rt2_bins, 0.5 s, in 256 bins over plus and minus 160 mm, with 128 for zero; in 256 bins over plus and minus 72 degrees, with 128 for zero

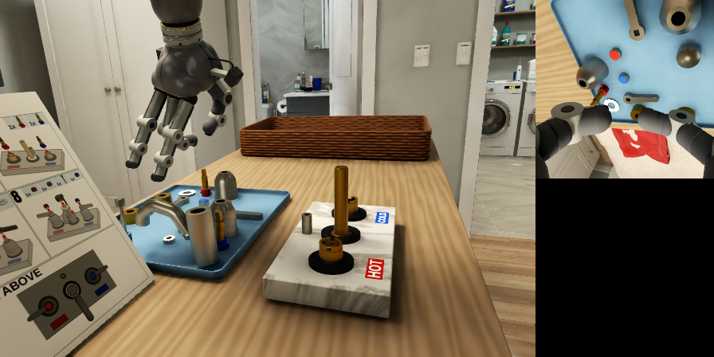R 731 -15 1006, 18 -36 -92, 22 92 -31, 23, tips 0 -24 158, 30 124 157, 0 22 161, -30 125 157. Base. Camera 327 537 1117, 43 -86 -28, -90 -43 -5

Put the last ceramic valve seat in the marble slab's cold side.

0 149 119 71 124 126 141 217 128 128 128 128 128 128 128 128 128 128 128 128 128 128 128
